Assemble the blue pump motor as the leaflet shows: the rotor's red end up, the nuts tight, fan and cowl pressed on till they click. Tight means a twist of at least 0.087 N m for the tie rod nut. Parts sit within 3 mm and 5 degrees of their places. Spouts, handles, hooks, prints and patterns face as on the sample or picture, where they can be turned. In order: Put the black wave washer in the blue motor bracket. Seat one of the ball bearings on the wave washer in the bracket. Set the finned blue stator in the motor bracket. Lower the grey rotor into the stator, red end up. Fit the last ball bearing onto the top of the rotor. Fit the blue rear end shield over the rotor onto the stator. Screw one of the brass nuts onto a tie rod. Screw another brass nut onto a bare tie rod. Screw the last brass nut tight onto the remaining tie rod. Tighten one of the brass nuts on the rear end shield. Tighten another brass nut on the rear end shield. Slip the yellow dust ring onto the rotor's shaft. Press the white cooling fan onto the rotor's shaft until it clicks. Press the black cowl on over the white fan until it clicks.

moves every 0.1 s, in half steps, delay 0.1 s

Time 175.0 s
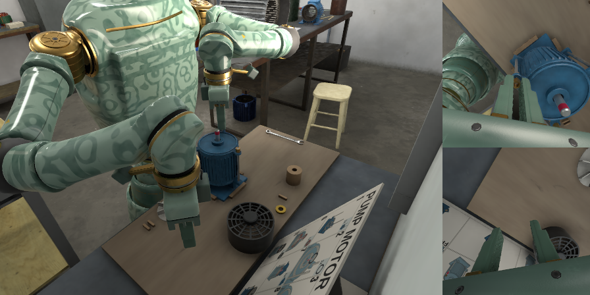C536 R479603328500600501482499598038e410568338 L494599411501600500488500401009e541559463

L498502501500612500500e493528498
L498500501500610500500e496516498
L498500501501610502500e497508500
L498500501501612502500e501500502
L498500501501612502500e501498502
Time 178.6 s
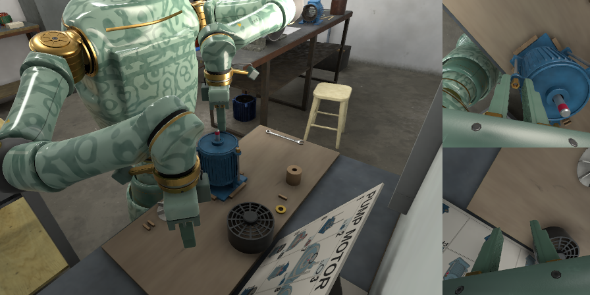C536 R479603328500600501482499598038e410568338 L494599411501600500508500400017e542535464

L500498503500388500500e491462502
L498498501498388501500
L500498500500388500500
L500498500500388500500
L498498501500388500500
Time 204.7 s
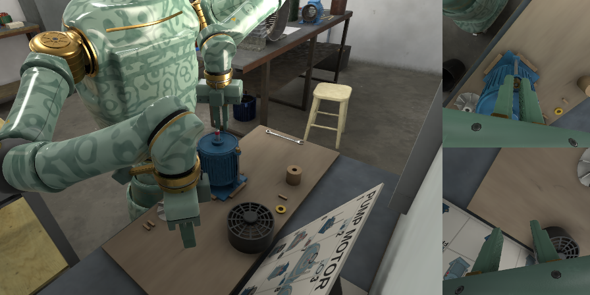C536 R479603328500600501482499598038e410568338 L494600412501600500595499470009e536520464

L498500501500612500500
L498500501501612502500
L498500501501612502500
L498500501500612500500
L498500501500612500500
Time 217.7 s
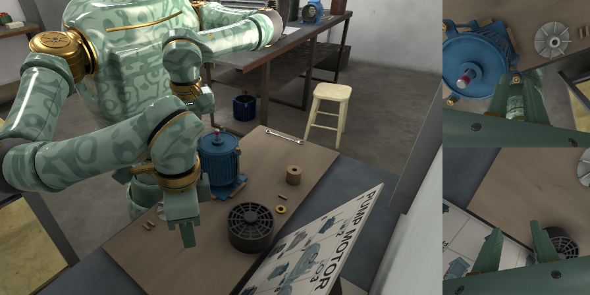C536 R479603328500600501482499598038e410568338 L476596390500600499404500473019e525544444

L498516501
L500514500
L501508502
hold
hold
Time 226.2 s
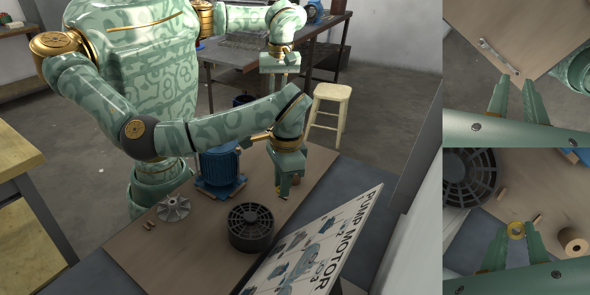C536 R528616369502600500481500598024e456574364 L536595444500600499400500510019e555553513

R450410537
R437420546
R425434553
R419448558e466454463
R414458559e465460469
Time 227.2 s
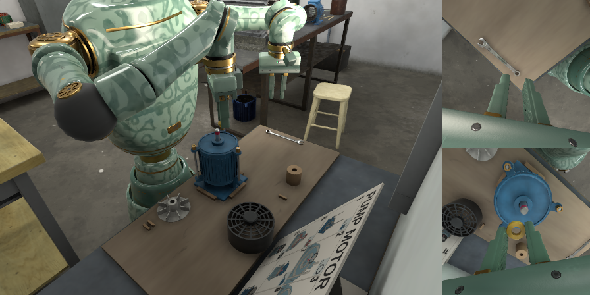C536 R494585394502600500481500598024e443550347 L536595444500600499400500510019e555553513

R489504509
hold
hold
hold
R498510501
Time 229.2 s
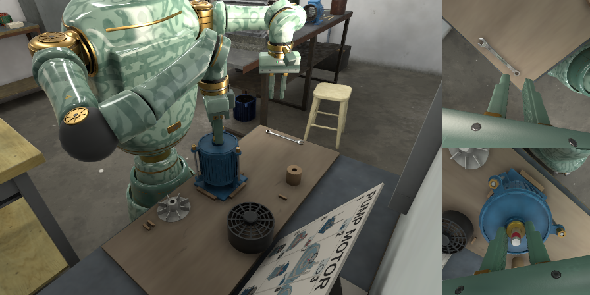C536 R491598396501600500481500598025e441561347 L535595444501600499400501509019e555553513

R500504500
R500500500
R498500501502500499500
hold
hold
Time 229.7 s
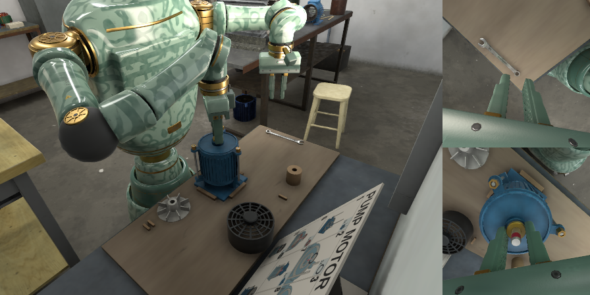C536 R491598396502600501481499598025e441561347 L536595444501600499400501509019e555553513

R500500500500500500510
R500500500500500500508
hold
hold
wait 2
R498490501500500500504
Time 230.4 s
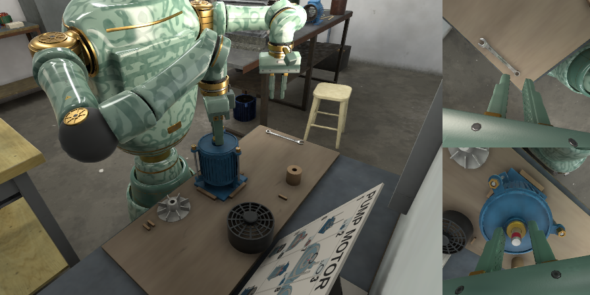C536 R491598396501600501481499598033e440561347 L536595444501600499400501509019e555553513

R498478501
R497460500
R496446498e502458496
R488442491e494456492
R479448483e483458488
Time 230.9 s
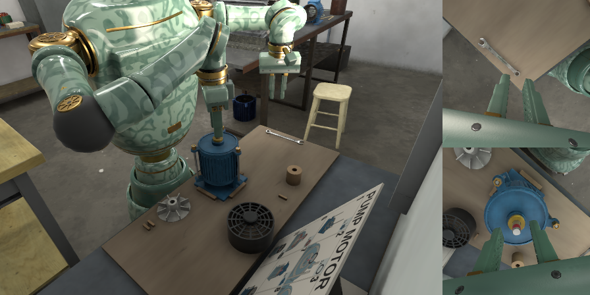C536 R491591396502600501481499598037e441554346 L536595444501600499400501509019e555553513

R466468473e464476480
R455496464e450498475
R441524457e433524469
R435544449e418542470
R433554446e409550474
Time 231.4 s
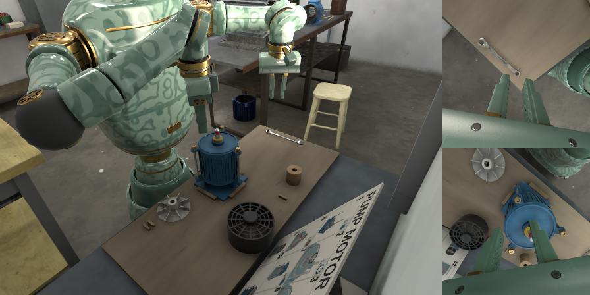C536 R481586388502600501481500598037e430551340 L536595444500600499400501509019e555553513

R431560447e405552483
R437570455e408558493
R446580461e416562502
R462588471e433566512
R475592481e448564518
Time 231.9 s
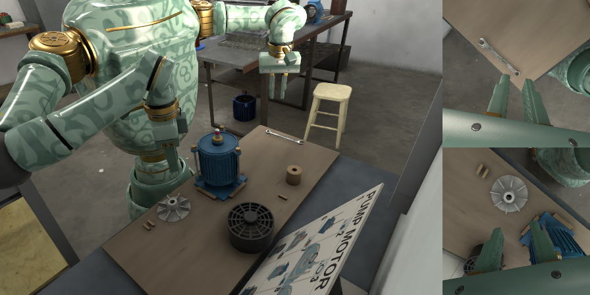C536 R464604375502600501481500598037e405566337 L536595444500600499400501509019e555553513

R487580490e468556520
R493566498498500501500
R498544501
R501526502
R500512503
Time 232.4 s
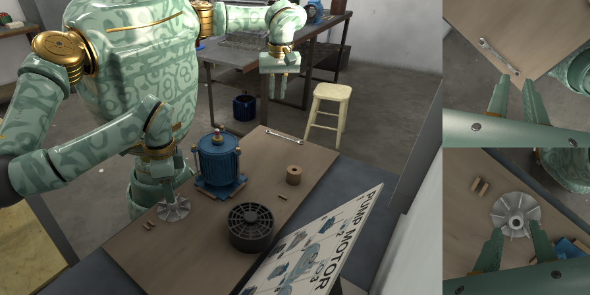C536 R461623373501600500481500598037e396580341 L536595444501600499400501509019e555553513

hold
hold
hold
R500504500
R499510498
R500520500
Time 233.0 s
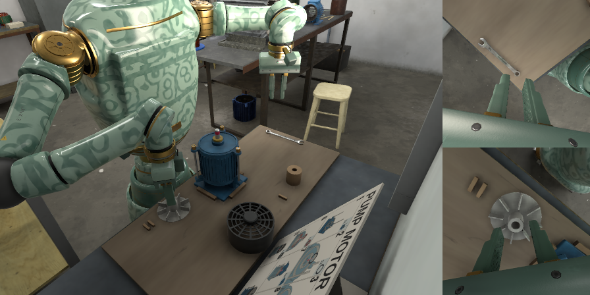C536 R461625373501600500481500598037e396581341 L536595444501600499400501509019e555553513

R500526500
R500524500
R500516500
hold
R498502501
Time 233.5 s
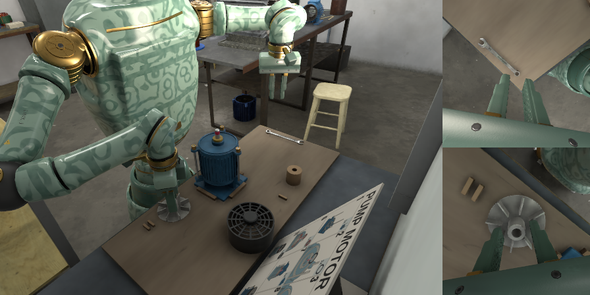C536 R461631372501600500481500598037e395584343 L536595444501600499400501509019e555553513

hold
hold
R500498500500500500477
hold
hold
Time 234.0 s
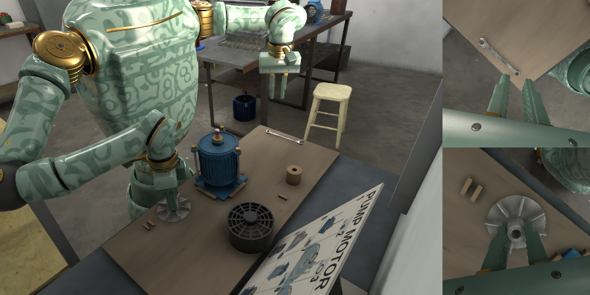C536 R461631373501600500481500598022e395584343 L536595444501600499400501509019e555553513

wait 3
R498490501
R498478501
R500456500
R500436500
R500416500
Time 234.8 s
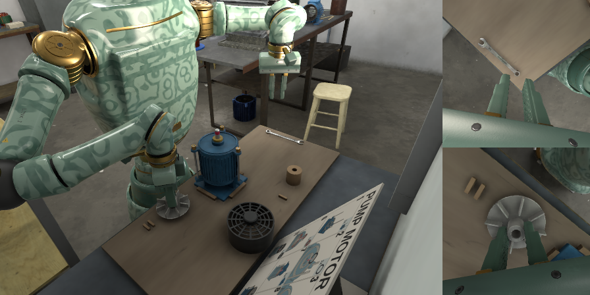C536 R461626373501600500481500598022e396581342 L536595444501600499400501509019e555553513

R501400502e521438478
R506392505500502500500e530430479
R513392510500506500500e539422482
R526396520500512500500e555418485
R540402532501516502500e569418494
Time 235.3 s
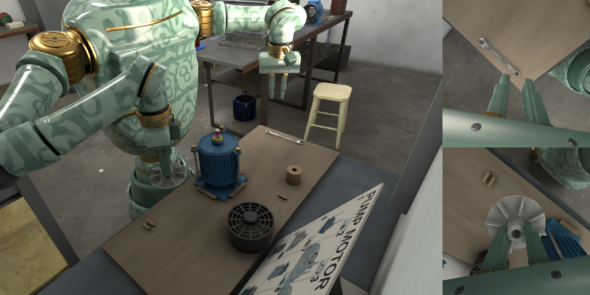C536 R462601374502600500483500599022e403564336 L536595444500600499400501509019e554553513

R556422545501522502500e586428506
R569442556502528499500e596440519
R576466562502532499500e599456529
R579480563502532499500e598470538
R570494557500528497500
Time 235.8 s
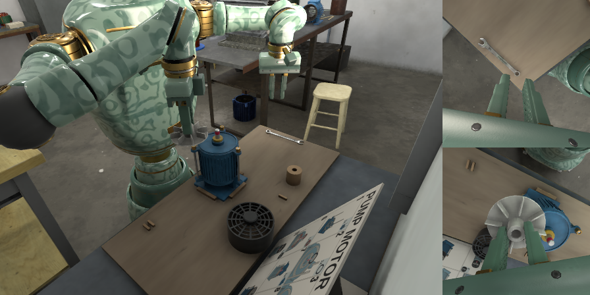C536 R478582386500600501505499600022e426546339 L536595444501600499400501509019e555553513

R557502547500522497500
R536508530502516499500
R519512515502508499500
R506508505
hold
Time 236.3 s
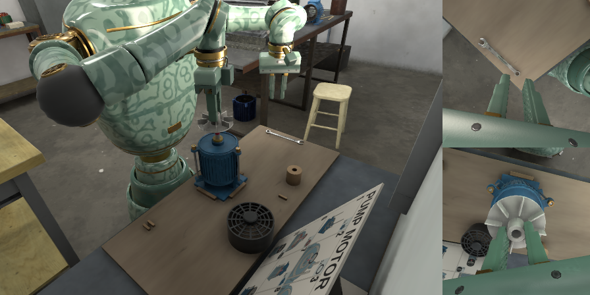C536 R491583396500600501523499597022e440543346 L536595444501600499400501509019e555553513

R498500501
hold
hold
R500508500500502500500
R498518501
R498522501
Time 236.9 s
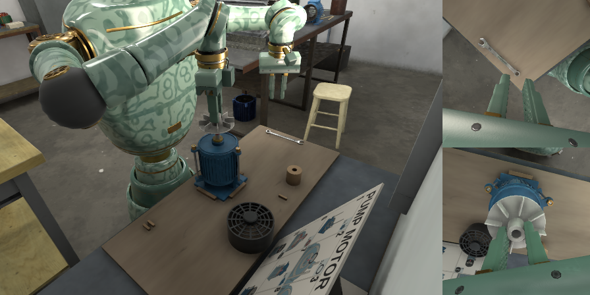C536 R491584396501600501523499597022e441544346 L536595444501600499400501509019e555553513

R500524500
R500524500
R498520501
R498510501
hold
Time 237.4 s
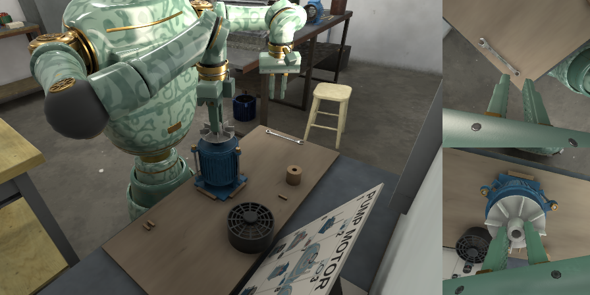C536 R491590396501600501524499597022e441548346 L536595444500600499400501509019e555553513

hold
R500504500
R500510500e501516502
R498514501
R498516501
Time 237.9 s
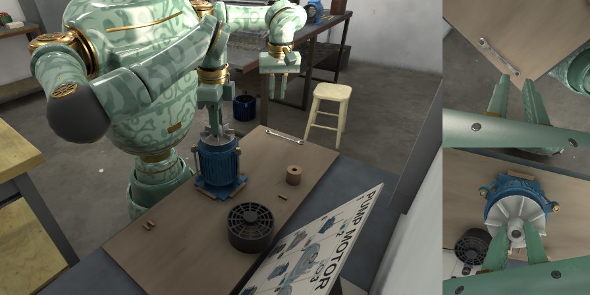C536 R491592396501600501524499597022e441550346 L536595444501600499400501509019e555553513

R500516500
R500522500
R499528498
R497530500
R498528501
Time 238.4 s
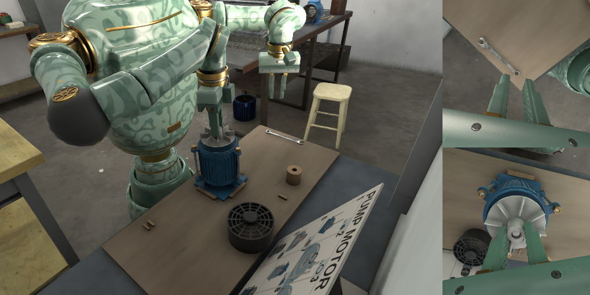C536 R491593396502600501523499597022e440552346 L535595444501600499400501509019e555553513

hold
R500522500
R500514500
R500506500
R500500500
hold
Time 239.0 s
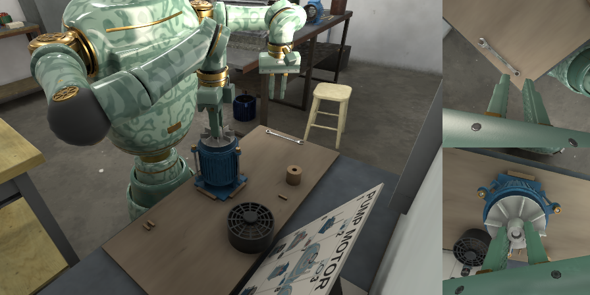C536 R491593396501600501523499597022e440552346 L536595444501600499400501509019e555553513

hold
R498496501
hold
hold
R500494500
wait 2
R500494500500500500510
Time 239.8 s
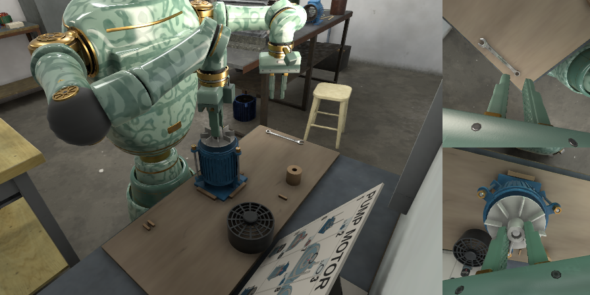C536 R491593396501600501524499597022e440551346 L536595444501600499400501509019e555553513

R500494500500500500508
R498496501
hold
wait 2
R498492501500500500515
R499480498
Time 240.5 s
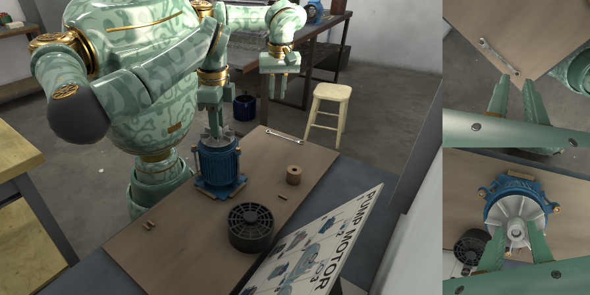C536 R491592396501600501524499597030e440551346 L536595444500600499400501509019e555553513

R500464497e501476502
R502452493e500468500
R508454481e496468498
R513464467e492478496
R517486451e487500493
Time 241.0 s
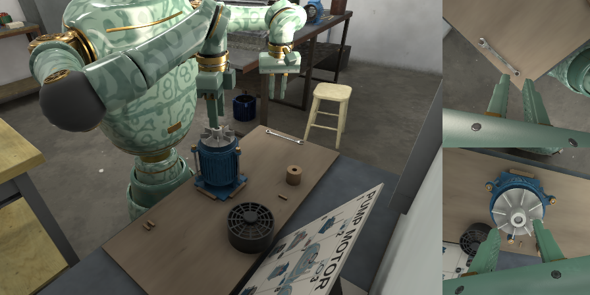C536 R492583394501600501524499597045e440544345 L536595444501600499400501509019e555553513

R522510440e485520491
R526532429e485538491
R529546424e487550493
R531552420497502500500e493552498
R531554420e496554501
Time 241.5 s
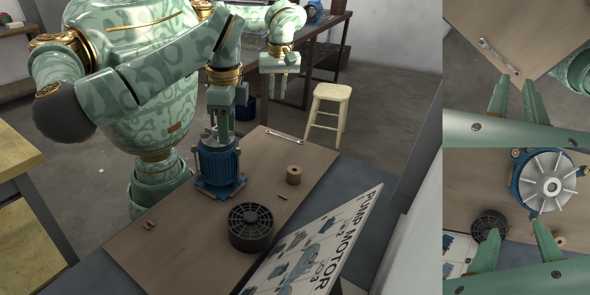C536 R498587378501600501523498597045e437550343 L536595444500600499400501509019e555553513

R531554423
R528558425499500498500
R525564435
R521570446
R514566466
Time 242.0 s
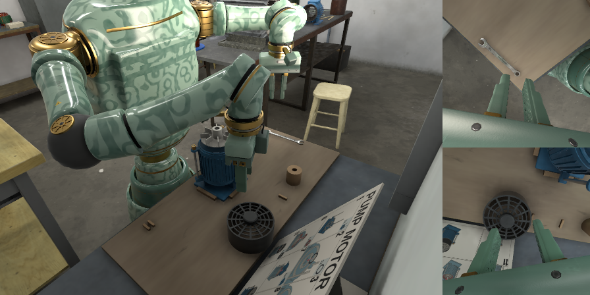C536 R506602357501600501524499597045e437564345 L536595444501600499400501509019e555553513

R508558481
R504540492
R500524497
R500510500
hold
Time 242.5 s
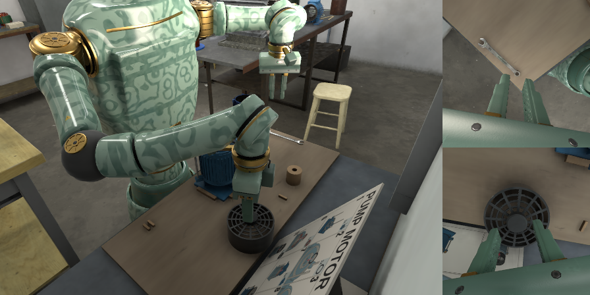C536 R508616352501600500524499597045e437572348 L536595444501600499400501509019e555553513

hold
hold
R500504503e502510506
R500512503
R498522501
R500526500
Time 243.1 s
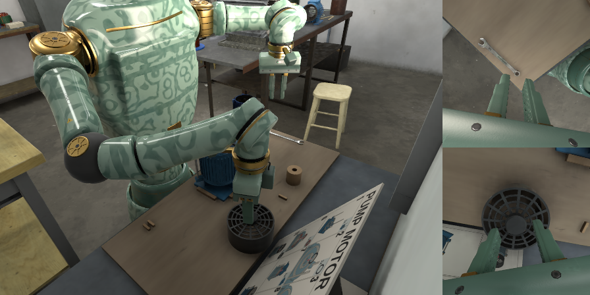C536 R509617352501600500524499597045e437574349 L536595444500600499400501509019e555553513

R498524501
R498514501
R500506500
hold
hold
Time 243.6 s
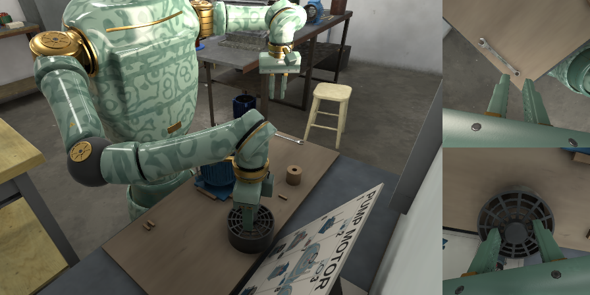C536 R509622352501600500525499597045e436577350 L536595444501600499400501509019e555553513

hold
R498498501500500500477
hold
hold
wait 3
R498490501500500500490
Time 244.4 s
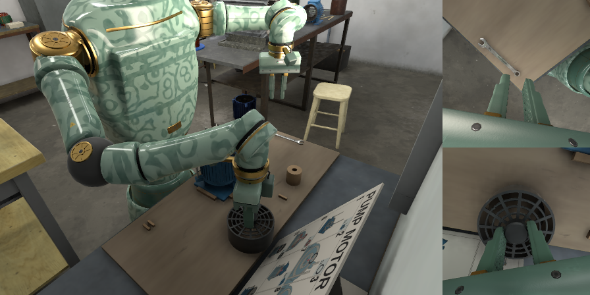C536 R509622352501600500525499597030e436577350 L536595444501600499400501509019e555553513

R498478501
R500458500
R500440500
R498418501
R498404504
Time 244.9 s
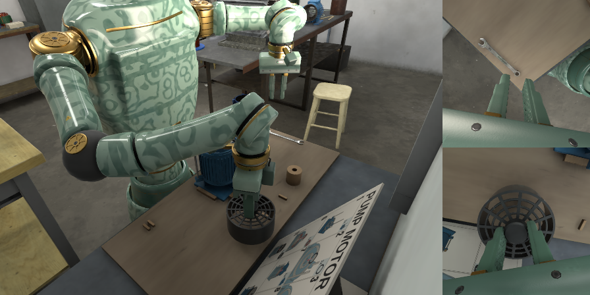C536 R509613352501600500524499597030e437572348 L536595444500600499400501509019e555553513

R496396511500502500500
R492396522
R485400537500502500500e501430492
R478408550500504500500e498432494
R473422567
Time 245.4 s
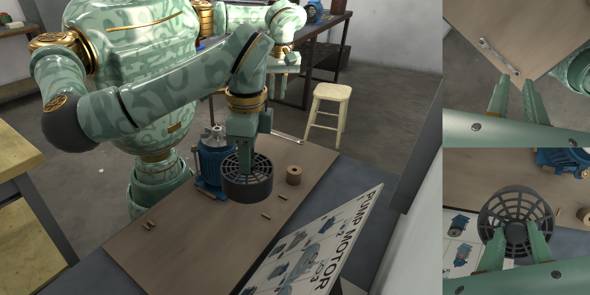C536 R506586358502600500526500597030e438554344 L536595444500600499400501509019e555553513

R467434579501504502500
R463450589501506502500
R463464595503506500500e502456506
R461474596503506500500e507466509
R461480594501506502500e513468513
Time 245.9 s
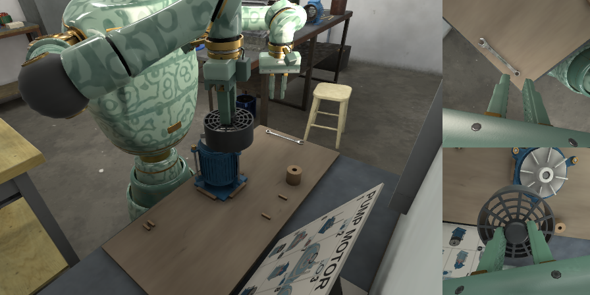C536 R497572380502600500530499595030e437538344 L536595444500600499400501509019e555553513

R469494580501504502500
R475508562501504502500
R485516539
R492516519
R496510508502500499500
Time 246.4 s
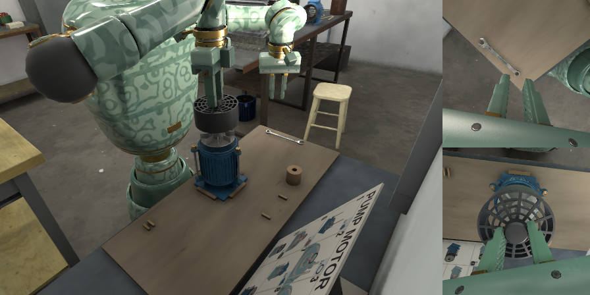C536 R491573396500600500534500594030e440533347 L536595444500600499400501509019e554553513

hold
hold
hold
R499506498
R499516498
R499524498
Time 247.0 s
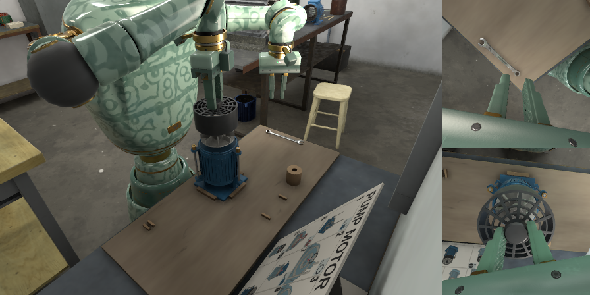C536 R491575396501600501534499594030e440535347 L536595444501600499400501509019e554553513

R500530500
R500530500
R500528500
R498530501
R498534501e500532497
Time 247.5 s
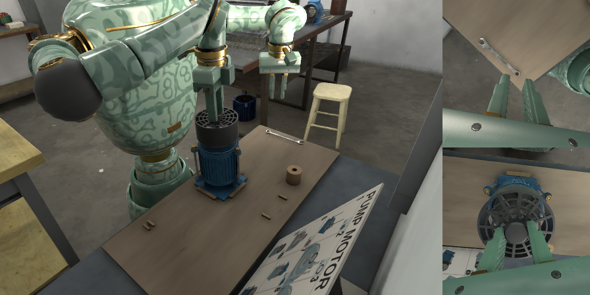C536 R491583396501600501534499594030e440540346 L536595444501600499400501509019e554553513

R498530501e502532499
R500522500
R498518501
R500520500
R500526500
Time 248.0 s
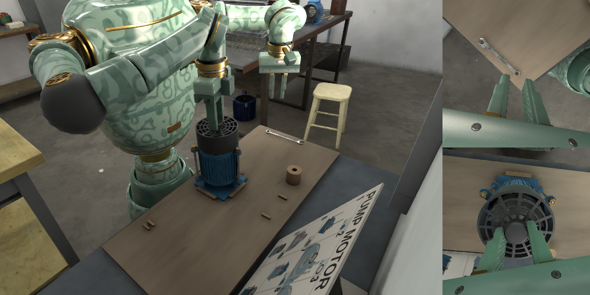C536 R491588396502600500534499594030e440546346 L535594444501600499400501509019e554552513

R499532498
hold
hold
R500522500
R500514500
R500508500
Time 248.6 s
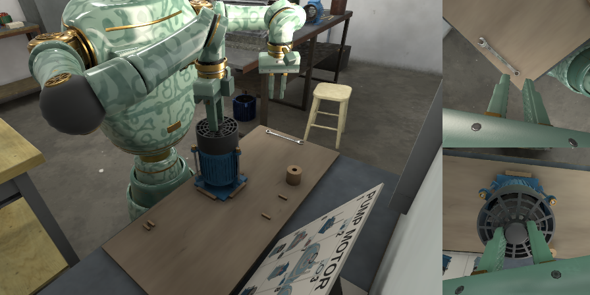C536 R491588396502600500534499594030e440546345 L535595444501600499400501509019e554553513

R498502501
R498500501
hold
hold
R500496500
R500494500
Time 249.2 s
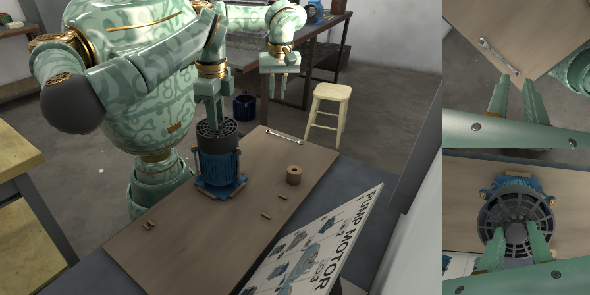C536 R491588396502600500534499594030e440546345 L536595444501600499400501509019e555553513

hold
hold
R500494500500498500510
R500494500500498500508
hold
R498500501
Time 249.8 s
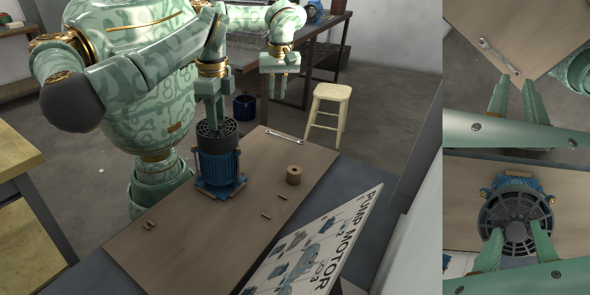C536 R491588396501600501534499594038e440545346 L536595444501600499400501509019e554552513

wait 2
R498490501
R497478500
R495462491500504500500e492476496
R490454477500510500500
R480462458500518500500
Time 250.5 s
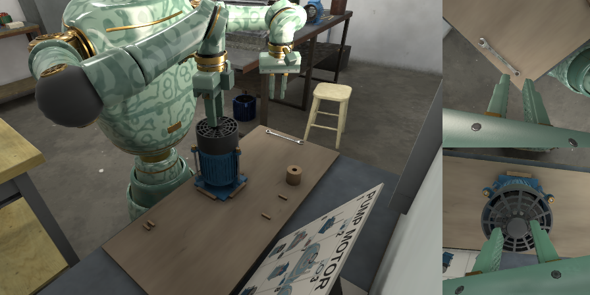C536 R491583395501600501534499594038e440542345 L536595444500600499400501509019e555553513

R471476437500526500500
R464492421501534502500
R461500411501538502500e420504469
R459502408500538500500e422510475
R459502408500540500500e423512479
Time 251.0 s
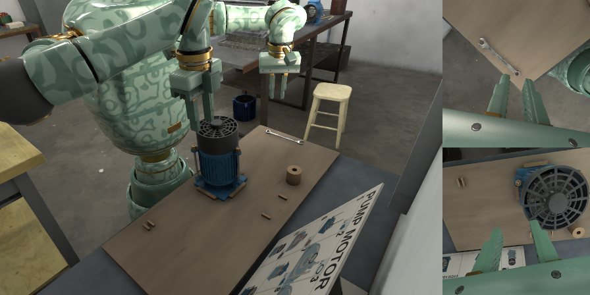C536 R483578378501600501557498582038e423538339 L536595444500600499400501509019e555553513

R459502408498540501500
R461504411498538501500
R465508423500532500500
R471514437500526500500
R482518461498516501500
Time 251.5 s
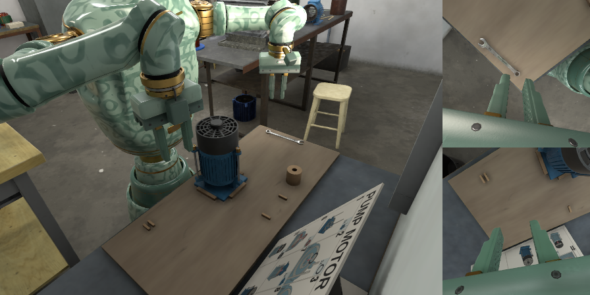C536 R473579354501600501582498558038e404540335 L536595444500600499400501509019e555553513

R491518482498508501500
hold
hold
R500498500
hold
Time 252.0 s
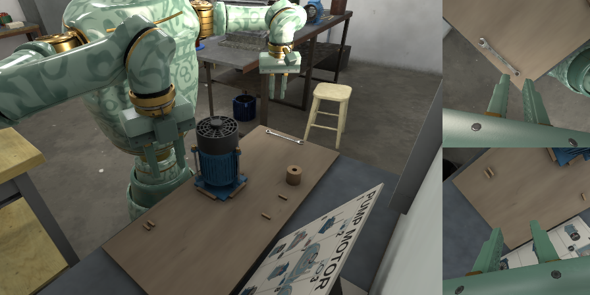C536 R470583349501600501586499551038e400542335 L536595444501600499400501509019e555553513

hold
hold
hold
hold
hold
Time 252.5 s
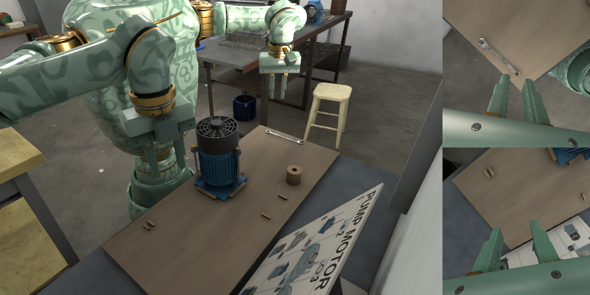C536 R470583349501600501586499551038e400542335 L536595444501600499400501509019e555553513

R498500501
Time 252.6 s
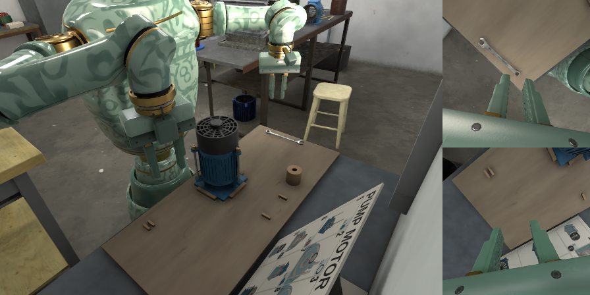C536 R470583349501600501586499551038e400542335 L536595444501600499400501509019e555553513

done
